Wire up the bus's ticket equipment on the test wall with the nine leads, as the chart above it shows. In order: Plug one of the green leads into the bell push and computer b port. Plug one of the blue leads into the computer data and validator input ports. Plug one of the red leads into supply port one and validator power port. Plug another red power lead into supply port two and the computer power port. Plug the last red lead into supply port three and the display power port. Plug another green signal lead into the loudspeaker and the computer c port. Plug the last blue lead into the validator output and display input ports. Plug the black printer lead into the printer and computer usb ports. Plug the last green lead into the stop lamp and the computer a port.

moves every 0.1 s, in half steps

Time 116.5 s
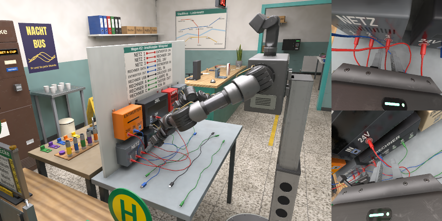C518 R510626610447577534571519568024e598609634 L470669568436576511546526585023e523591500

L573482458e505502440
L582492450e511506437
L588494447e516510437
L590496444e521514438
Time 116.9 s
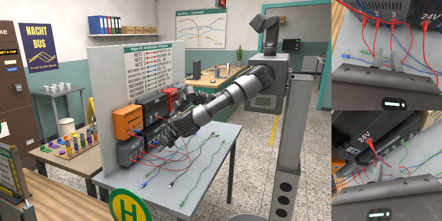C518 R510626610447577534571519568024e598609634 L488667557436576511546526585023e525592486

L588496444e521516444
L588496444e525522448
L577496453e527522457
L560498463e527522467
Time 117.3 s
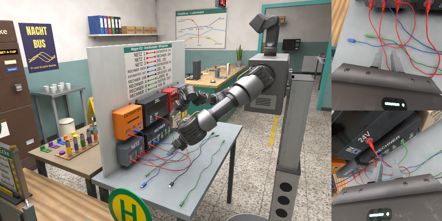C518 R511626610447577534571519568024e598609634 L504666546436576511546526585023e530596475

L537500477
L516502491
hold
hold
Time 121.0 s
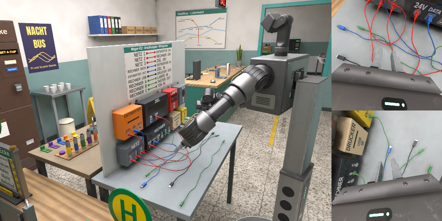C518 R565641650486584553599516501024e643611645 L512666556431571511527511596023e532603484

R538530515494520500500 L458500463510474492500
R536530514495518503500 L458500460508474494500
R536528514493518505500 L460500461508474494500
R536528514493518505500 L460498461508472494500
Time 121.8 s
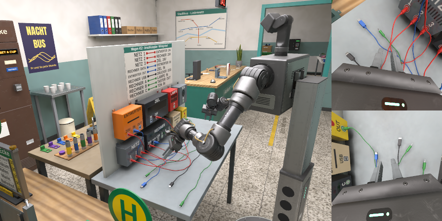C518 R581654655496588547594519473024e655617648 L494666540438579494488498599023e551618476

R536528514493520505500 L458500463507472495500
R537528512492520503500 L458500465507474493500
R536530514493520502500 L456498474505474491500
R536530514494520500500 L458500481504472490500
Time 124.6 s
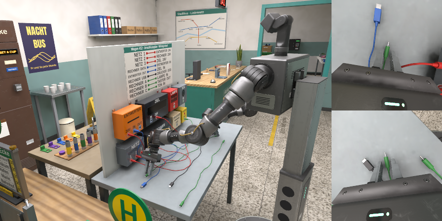C518 R601690660539590520547499412024e649623630 L471689532476590464416500555018e540617508

R500510500
R500504500
hold
R500504500500500500476 L499500501500500500482
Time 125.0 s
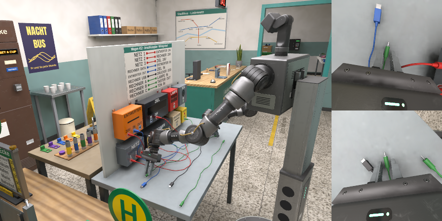C518 R601691660539590520547500412024e648623630 L471689532476590464416500555018e540617508

hold
hold
L500500500
hold
hold
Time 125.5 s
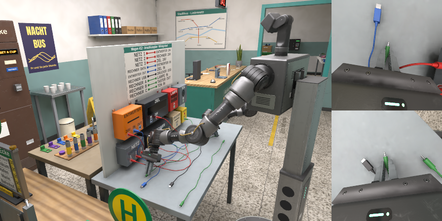C518 R601691660539590521547500412011e648623630 L471689532476590464416499555010e540617508

R501480501499490501500 L499478501500510500500
R500456503500482503500 L499456501499518499500
R500448503502476510500 L500448500499520499500
R499454501502476515500 L501454499500518500500
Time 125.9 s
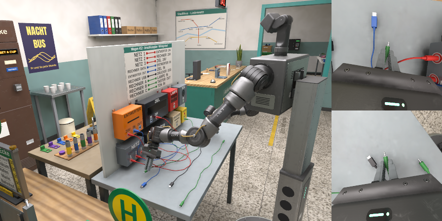C518 R600683661531591526559504419011e654624636 L470681532472590467423500564010e541618505

R501472499501484511500 L500472500
L500492500499504501500
hold
hold
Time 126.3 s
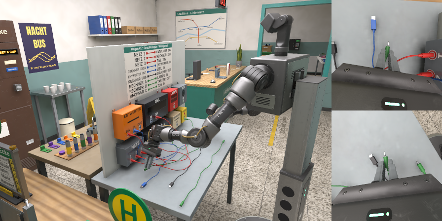C518 R600680660527592528562506422011e659625639 L470679532470590467426500567010e542619503

hold
hold
L503496500
R501498501
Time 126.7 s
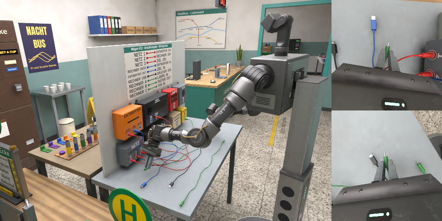C518 R600680660527592528562506422011e659625639 L471679532470590468426500567010e542619503

hold
L500500500
hold
hold
B504500505
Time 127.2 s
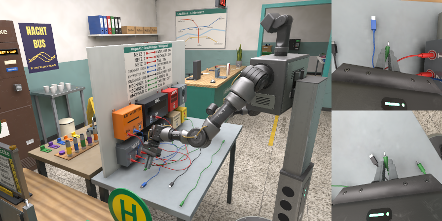C518 R600680661527592528562506422011e659625639 L471679532470590467426500567010e543619503

B515500518
R497502500 B527501534
L494506500 B532501541
B525501533
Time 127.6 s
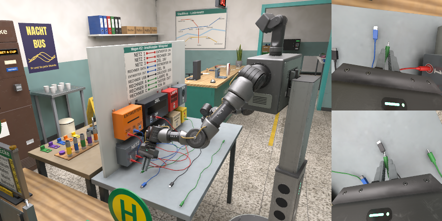C518 R585680662524592530568506427011e644625645 L465679524473590465421500561010e539619500

B512500516
R510494495 L508492500
hold
hold
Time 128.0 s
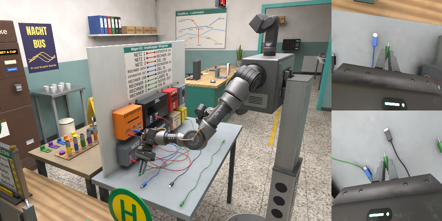C518 R579680661523592531570506429011e639625646 L464679520474590464419500558010e538619499

hold
hold
hold
hold
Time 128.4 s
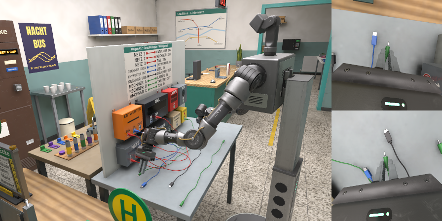C518 R578681662524592530570505429011e639625646 L463679521474590464419500559010e538619499

R507496498
L504496498500500500500
hold
L496502502
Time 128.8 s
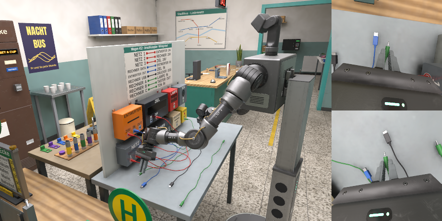C518 R579680662523592530570506429011e640625646 L464679521474590464419500559010e538619499

R497500500 L500500500
R496488510501490499500 L522498496502506504500
R494476522505480497500 L549496493505514507500
R492470530507472495500 L576494490508520510500
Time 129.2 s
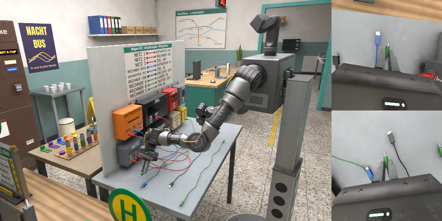C518 R578678664522591534575506434011e640624648 L468679520471590467422497562010e544622496

R489466536507468495500 L591492488509524514500
R487464539507466495500 L591490512508526515500
R487464539508464494500 L580484548506528514500
R485466538507464493500 L571480574506528514500
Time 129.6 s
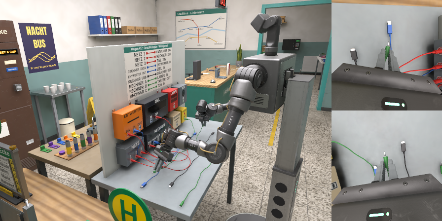C518 R576670672516589543589506455011e641621655 L486676523456588480436486575010e562630485

R484466539507466493500 L564480584505526512500
R485466538507468495500 L563480586505526512500
R484464536507466495500 L564480587505528512500e474482484
R485464535508466494500 L566480586506528511500e459478492
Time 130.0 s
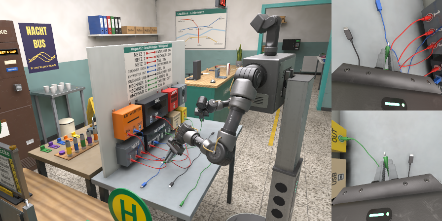C518 R573664679510586550597503475011e643619661 L499672538446584490451478584010e562628479

R486464536507466493500 L564480587505528510500e449478503
R486466536505466491500 L564482590505528510500e446478519
R485466538505466491500 L564484590502528510500e450486538
R485466535505466491500 L560488592502528507500e465500557
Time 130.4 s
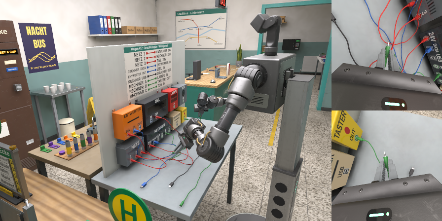C518 R570657686501583555600498501011e645617665 L513668557439579505471472592010e551624483

R485466535505466491500 L559492593500528506500
R486466533504466490500 L558494595497528503500
R486466533504466490500 L556496593497528500500
R488466532504466487500 L555498595497528500500
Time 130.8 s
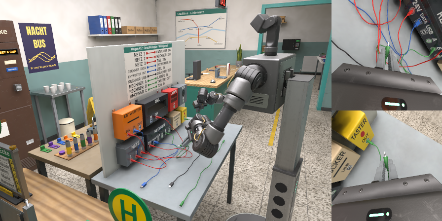C518 R566648695492582557595489529011e646616667 L527666579439577518494472596010e549626499

R488466532504466487500 L549498598497528500500
R486468530504468487500 L534500603496528496500
R486470530504468487500 L514502607494530495500
R486468533502468486500 L489500605494532492500
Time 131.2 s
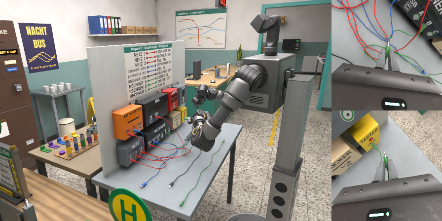C518 R563641701486582556584480551011e646616667 L535666601445579528514476596010e547626517

R488468532502468486500 L466500598495530490500e448452579
R486468530502468486500 L451502593495528488500e435436573
R485468529504466487500 L442500588494528486500e438432566
R486466530505466486500 L442500588494528486500e452438562
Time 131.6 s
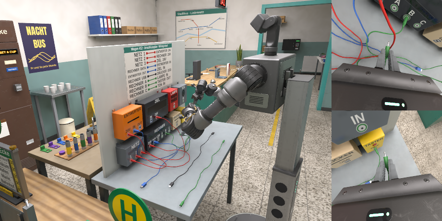C518 R560635708481583553566471569011e643615666 L526666621458584534533479592010e536615533

R489468530503468484500 L445500585495526488500e467442564
R490470529502472489500 L454498572497522489500
R493476523501478490500 L466498553498518493500
R495486512503486494500 L480500528500510497500
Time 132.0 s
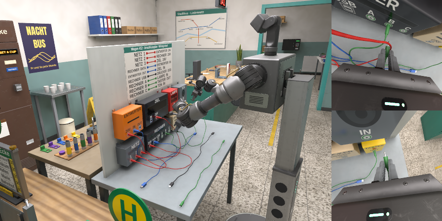C518 R558629714478584550548464580011e639613665 L517666637470588537546479586010e531605546

hold
hold
hold
hold
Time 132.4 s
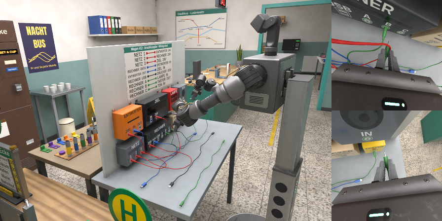C518 R558628715478584550545463581011e638613665 L516666638471588538547479586010e531604546

R500500500499500499500
hold
R500498500 L497502500
hold
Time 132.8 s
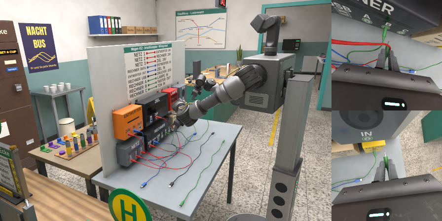C518 R558628715478584550545463582011e638613665 L516666638471588538547479586010e531604546

hold
hold
hold
hold
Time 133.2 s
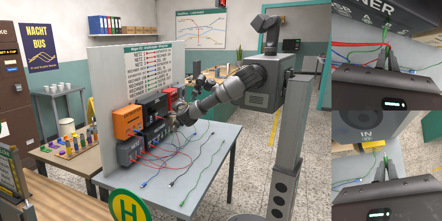C518 R558628715478584550545463582011e638613665 L515667638471588538547479586010e531604547

hold
R497502497
R480508490
R459516482
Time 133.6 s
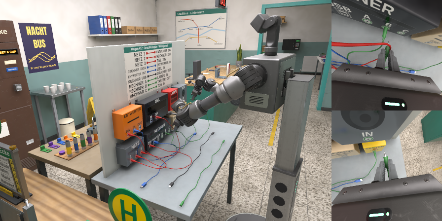C518 R556629714478584550545464582011e637612665 L515667638471588538547479586010e531604547

R451518480
R455514484
R464508495
R475504504
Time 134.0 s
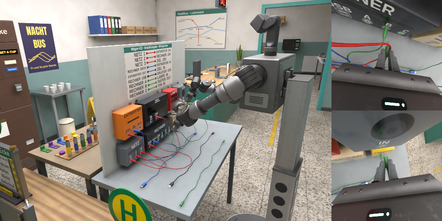C518 R547632711478584550545463581011e631608664 L515667638471588538547479586010e531604546

hold
R496500502
R500498500501500501500
hold
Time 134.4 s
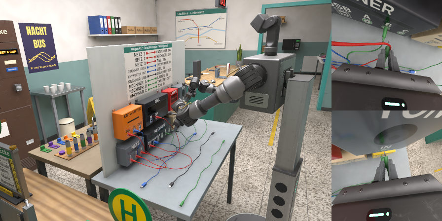C518 R545632712478584550545463581011e629607664 L515667638471588538547479586010e531604546

hold
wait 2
R500500500
R497500500
hold
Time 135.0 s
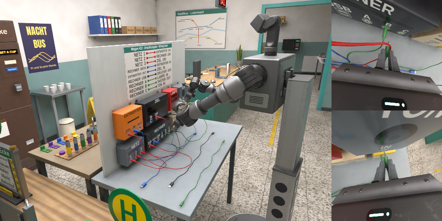C518 R545632712478584550545463581011e630607664 L515667638471588538547479586010e531604546

hold
hold
R497500503
R489500506
R481498510
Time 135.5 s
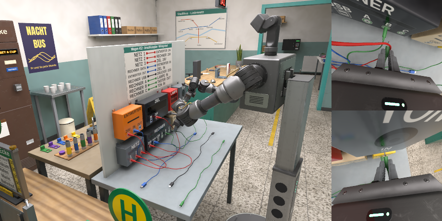C518 R544632713478584550545463581011e628606665 L515667638471588538547479586010e531604546

R479498511
R478500513
R482500511 L499502501
R484500512
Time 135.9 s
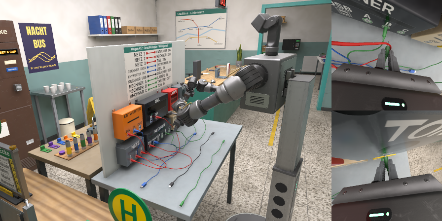C518 R542632714479584550545463581011e625603664 L516666638471588538547479586010e531604547

R481500512 L496504504499500499500
R480500514
L495504503
hold
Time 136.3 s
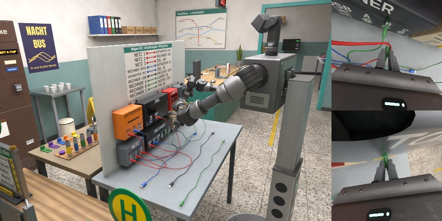C518 R541632714480585549545463582011e624602664 L516666638471588538547479586010e531604547

hold
R486498509502498504500
hold
hold
R496498504
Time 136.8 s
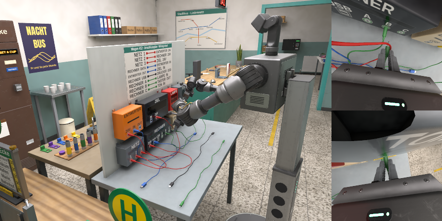C518 R541632714479585549545463582011e624602664 L516666638471588538547479586010e531604547

R503498500
R504498498
hold
hold
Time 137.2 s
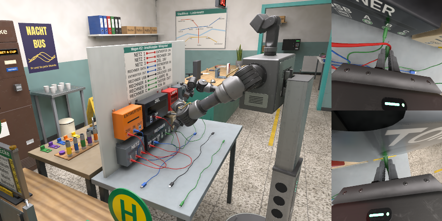C518 R541632714478584550545463582011e626604665 L515667638471588537547479586010e531604547

R504498498 L503498500
hold
R501498499
hold
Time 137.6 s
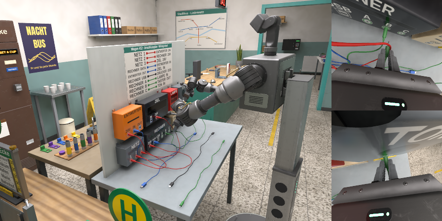C518 R541632714478584550544463582011e626604665 L515667638471588538547479586010e531604547

hold
hold
R503498500500500500512 L502504507
L502508515
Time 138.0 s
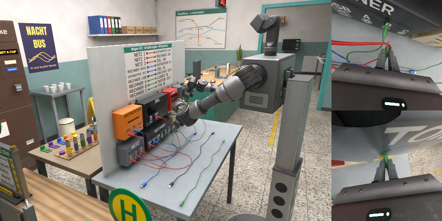C518 R541632714477584550544464582011e626604665 L515667639471588538547479586010e532604547

R501498499 L503510521
L501514525
L500516527
R501500499 L500514527
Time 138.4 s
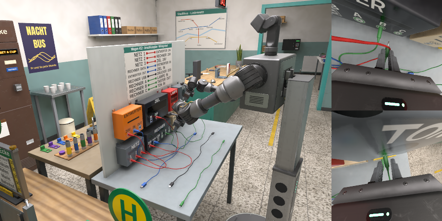C518 R541632714478584550545463582023e626604665 L516670644471588537547479586010e534603552

R516490488 L500514527
R534478477 L501514525
R557476473500502500500 L501510523
R572482476500502503500 L501508520
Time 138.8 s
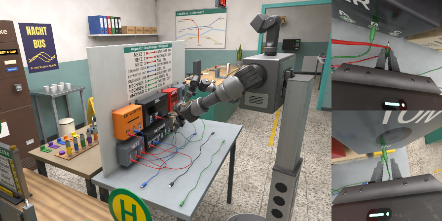C518 R548628710477584550545463582023e631608664 L515673649471588537547479586010e537602558

R573488479503506511500 L498506514
R564492482507512519500 L496506513
R545496486505518521500 L493504510
R529498489502520518500 L492502509
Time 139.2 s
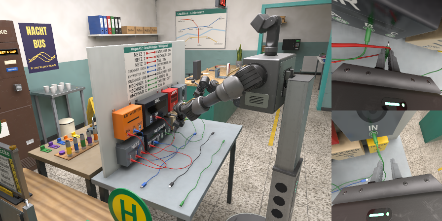C518 R561626706472579555555467576023e645617666 L515674652471588537547479586010e539601562

R519498490501518514500 L490500508
R515500492499516510500 L490500505
R508500497500510506500 L495500503
hold
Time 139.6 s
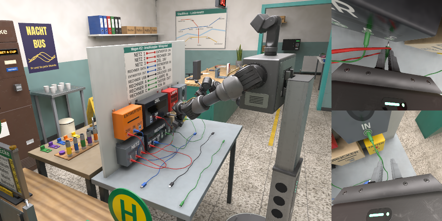C518 R564626704472576558566471570023e650617669 L513674653471588538547479586010e539600563

R501500501
hold
hold
L490502505
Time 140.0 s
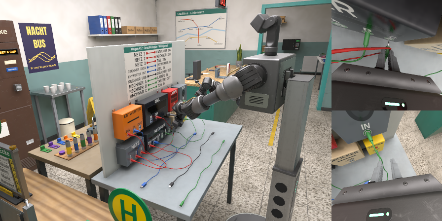C518 R564626704472576558566471569023e650617669 L513674653471588538547479586010e539600563

L482502508
L478500513
R500500500 L478498513
L475496513503500500500
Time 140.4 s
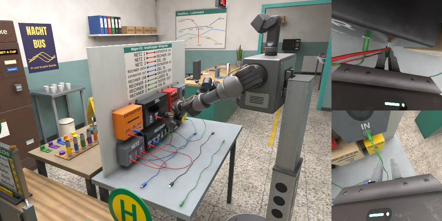C518 R564626704472576558566471569023e650617669 L510675655472589537547479586010e541597567

L477496511
L477498511
L475498513
hold
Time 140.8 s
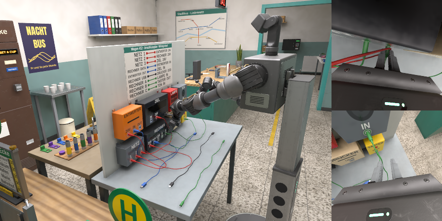C518 R565626704472576559566471569023e650617669 L508674655474589537548478585010e541595570

hold
L481498510
hold
hold
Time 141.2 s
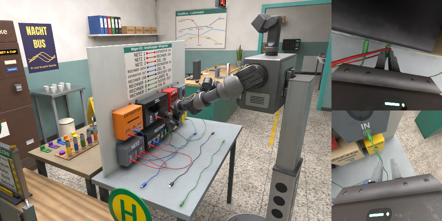C518 R565626704472576559566471569023e650617669 L508674655474589537548478585010e541595570

L490498505
L499498501
L500500500
hold
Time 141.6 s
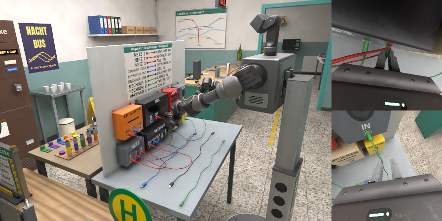C518 R564626704472576558566471569023e650617669 L508674655472588538547478585010e540597567

hold
hold
L500500500499500501512
hold
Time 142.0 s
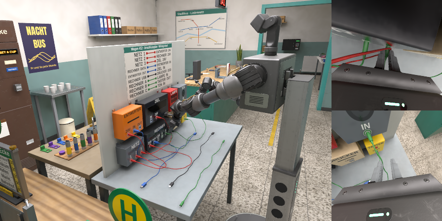C518 R564626704472576558566471569023e650617669 L508674655471588538548479585019e540597567

hold
hold
L503496500
L514482491
